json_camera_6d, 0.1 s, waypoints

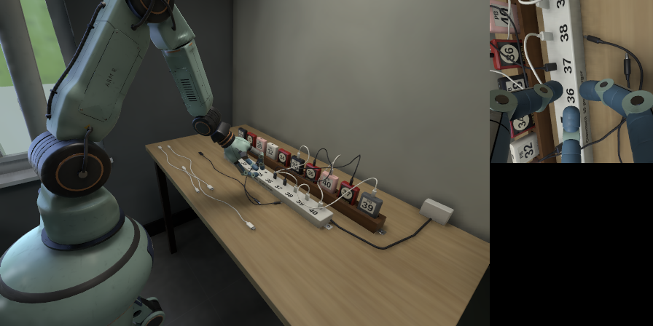R 45 23 847, 65 62 43, -76 48 44, 20, tips 0 -18 147, 15 9 147, -16 9 146. Base. Camera 556, 3 -88 -48
{"arm": {"position": [0.045, 0.023, 0.847], "rotation": [-0.067, 0.616, -0.785, -0.755, 0.483, 0.443], "gripper": 0.020, "thumb": [0.000, -0.018, 0.147], "index": [0.015, 0.009, 0.147], "middle": [-0.016, 0.009, 0.146]}, "base": [0.000, 0.000, 0.000]}

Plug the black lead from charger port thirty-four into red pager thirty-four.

{"arm": {"position": [0.063, 0.077, 0.854], "rotation": [0.175, 0.499, -0.849, -0.718, 0.654, 0.237], "gripper": 0.020, "thumb": [0.000, -0.018, 0.146], "index": [0.016, 0.009, 0.146], "middle": [-0.016, 0.009, 0.146]}, "base": [0.000, 0.000, 0.000]}
